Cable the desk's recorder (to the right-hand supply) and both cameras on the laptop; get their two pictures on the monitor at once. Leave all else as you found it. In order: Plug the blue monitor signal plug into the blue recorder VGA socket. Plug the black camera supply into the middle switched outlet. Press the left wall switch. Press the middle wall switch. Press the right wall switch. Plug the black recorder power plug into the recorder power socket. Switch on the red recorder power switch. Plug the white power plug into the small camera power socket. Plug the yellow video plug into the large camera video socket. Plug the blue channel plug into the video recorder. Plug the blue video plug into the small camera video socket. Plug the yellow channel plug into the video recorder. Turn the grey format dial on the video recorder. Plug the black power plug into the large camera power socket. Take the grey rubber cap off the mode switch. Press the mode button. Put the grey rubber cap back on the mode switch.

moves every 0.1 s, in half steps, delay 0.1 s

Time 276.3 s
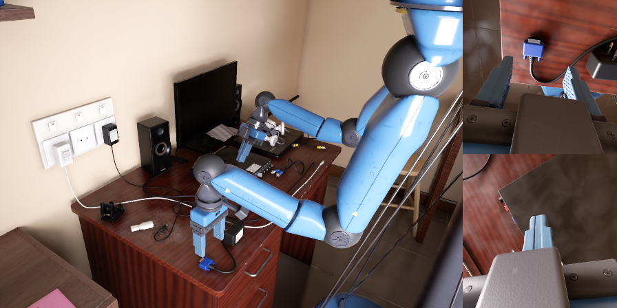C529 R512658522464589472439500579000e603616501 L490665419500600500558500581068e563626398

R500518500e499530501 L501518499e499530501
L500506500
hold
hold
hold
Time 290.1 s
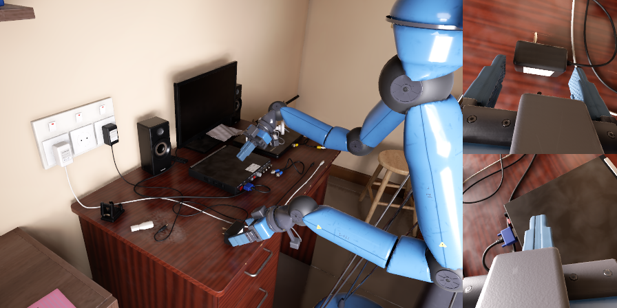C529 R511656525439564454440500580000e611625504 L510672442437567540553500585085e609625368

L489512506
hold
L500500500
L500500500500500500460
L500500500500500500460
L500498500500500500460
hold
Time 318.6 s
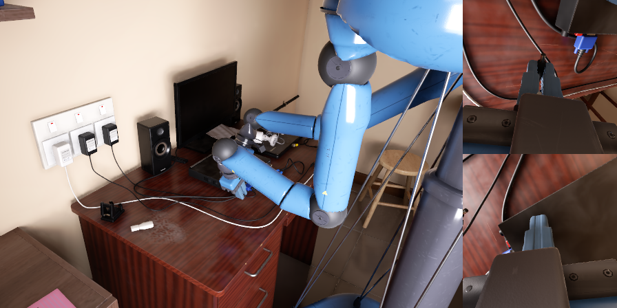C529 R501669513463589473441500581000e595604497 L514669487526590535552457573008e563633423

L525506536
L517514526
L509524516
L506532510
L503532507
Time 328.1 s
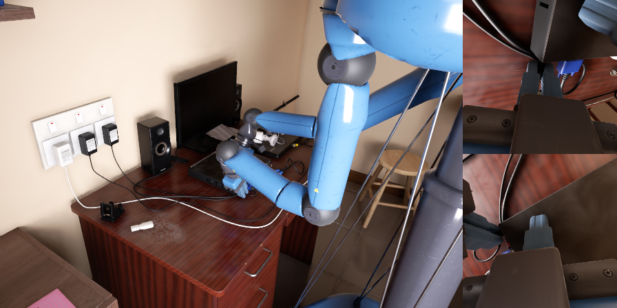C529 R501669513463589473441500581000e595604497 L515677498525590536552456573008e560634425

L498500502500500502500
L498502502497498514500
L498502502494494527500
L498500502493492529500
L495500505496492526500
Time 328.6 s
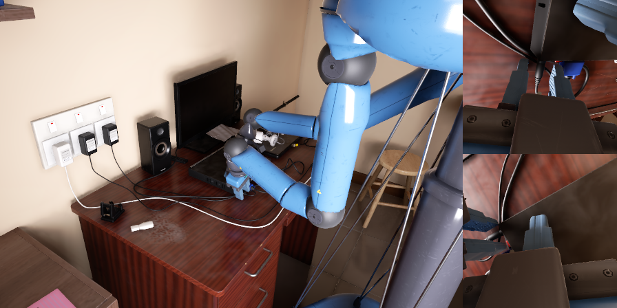C529 R501669513463589473441500581000e595604497 L515677499512594533556466576030e562634422

L490500508498496516500
L488500510
L490502506
L495502503
L505502497500498500500
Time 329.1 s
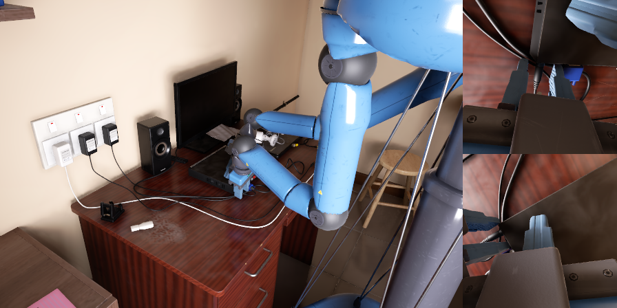C529 R501669513463589474441499581000e595604497 L514677499502595532557472578030e563633420

L512502490
L512502492
hold
hold
hold
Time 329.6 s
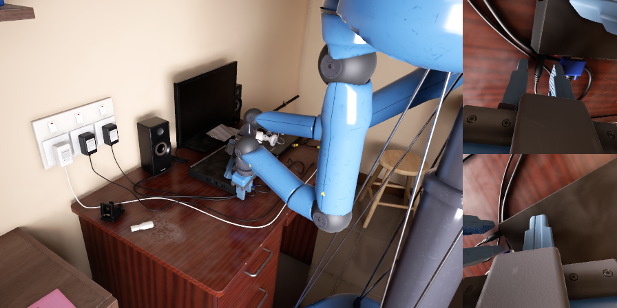C529 R501669513463589473441500581000e595604497 L516677498501595532556473578030e565633418

R502510498 L498496500
R502498498e500486500 L498486500e500484500
R502486498e500472500 L500476502e500472500
R500478500e500470500 L500474500e500472500
R502486498e500484500 L502484498e500484500
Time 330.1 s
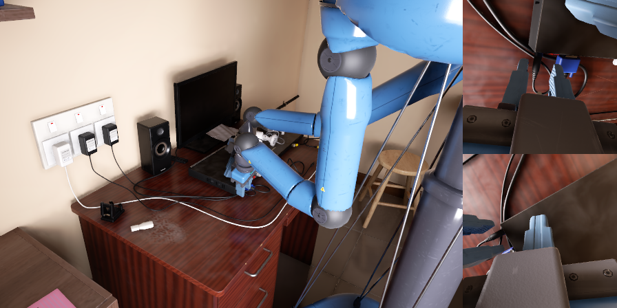C529 R501667513464589473441500581000e595601497 L515673498502595532556472578030e565630418

hold
L500502500
hold
hold
R500468500 L502472500
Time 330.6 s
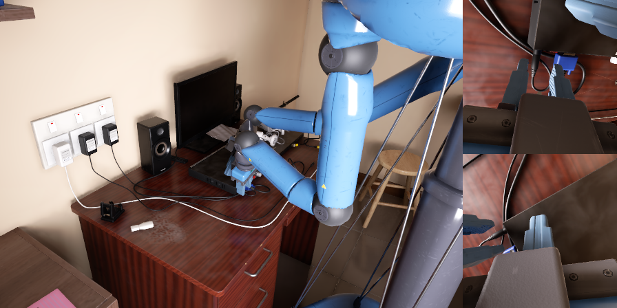C529 R501666512464589473441500581000e595599497 L516672498502595532556472578030e565628418

R504440501 L510448500500504500514
R516440510500508502500 L537454500497526503500
R534452522500518502500 L566472500494552507500
R561470538499530504500 L587482503492568508500
R583484551499542506500 L600490504492576510500
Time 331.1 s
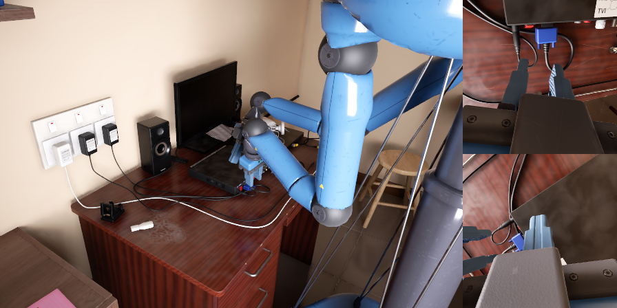C529 R506653516460589477449499586000e601605496 L526663498506596528576477561034e564628418

R596490558497548505500 L604492501492580510500
R597490560499550506500 L604492501492580510500
R595492560499550506500 L600492502495578511500
R595492560499550506500 L600494502497580512500
R597492562499550506500 L600494502501580513500
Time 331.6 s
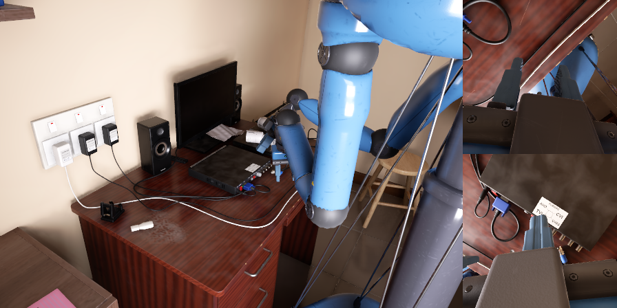C529 R533650532449586497493499600000e625620491 L554660499511598514599490492044e561628416

R597492562499548506500 L602492504505578513500
R599492561501548506500 L601492506507578514500
R599490561503550507500 L601492506505580513500
R601490563503550505500 L600492504501580513500
R601492563505550503500 L591492504497574514500
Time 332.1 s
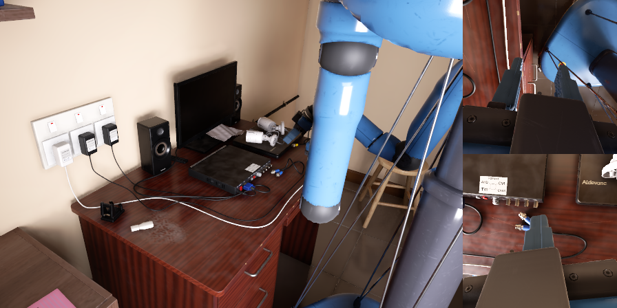C529 R560647549448582522539500592000e643627484 L582658500506599511567504425044e557628421

R601492561505550503500 L557496502498546508500
R603490562505550505500 L520498502500516502500
R603490562505550505500 L502500500
R601490561505548503500
R603490562505550503500
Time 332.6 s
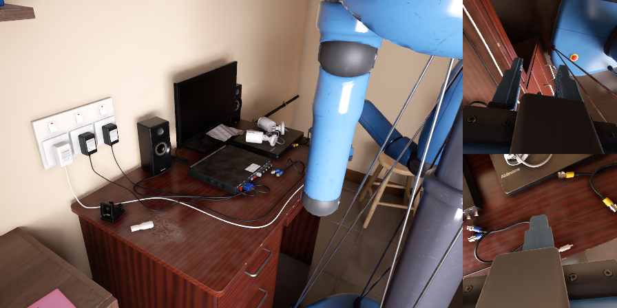C529 R588645566461579547576499564000e652628477 L592657501503600509543506410044e560629428

R598492557503546503500
R560496534503528503500
R520498511502510500500
hold
hold
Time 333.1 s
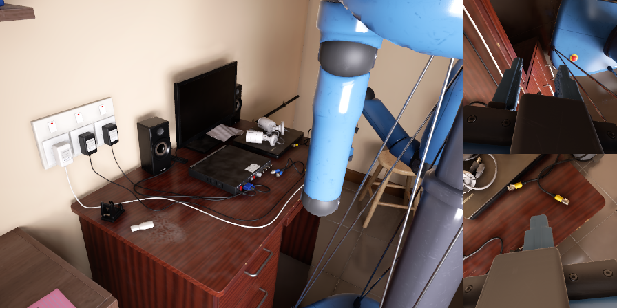C529 R605643576473577558591500542000e654628476 L592657501504600509543506410044e560629428

hold
hold
R500502502 L502498500
L502498498
R500500502
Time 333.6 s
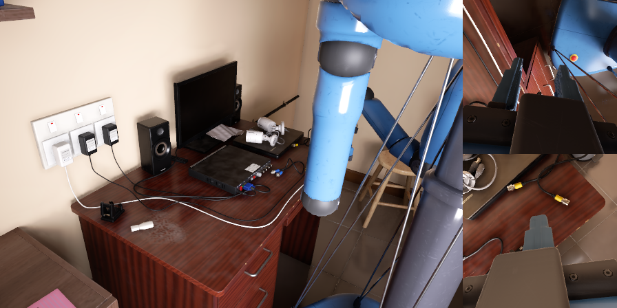C529 R604644576473577558591500542000e654628476 L592657501504600509543506410044e560629428

hold
hold
hold
B501498502
B504491508
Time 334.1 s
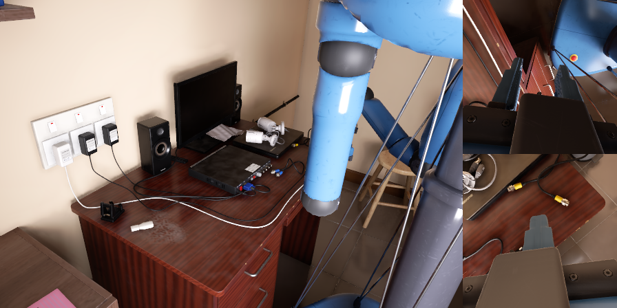C529 R604643576473577558591500542000e654628476 L592657501504600509543506410044e560629428

B507482516
B511473524
B515465531
B519457537
B522451543
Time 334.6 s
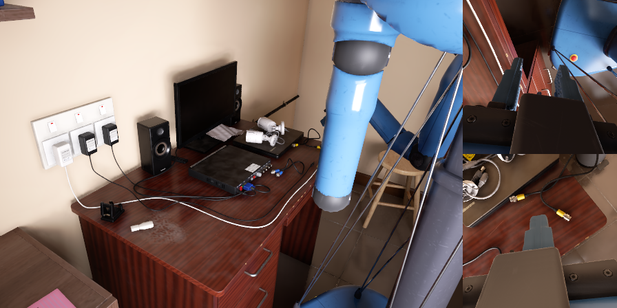C529 R602643586468577556587500550000e659628488 L596657509503600509551507414044e568629433

B525447549
B526444552
B527441554
B528440554
B528441553
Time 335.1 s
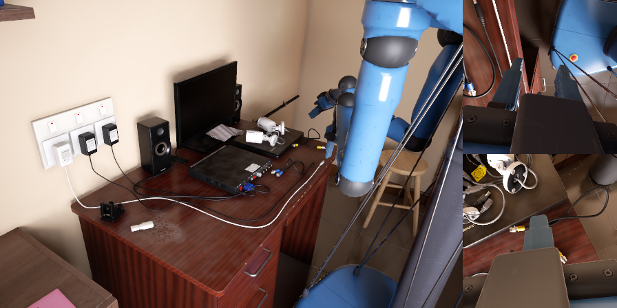C529 R592643607458577548575500566000e667628521 L602657531501600510566506426044e589629450

B526443552
B524446549
B522452544
B520458539
B516465532
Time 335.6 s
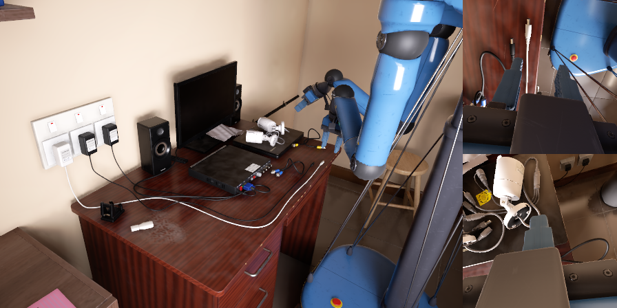C529 R580644626449577540562500579000e669628556 L603657553499600509579506439044e606629472

B511472525
B507481517
B504491508
hold
hold
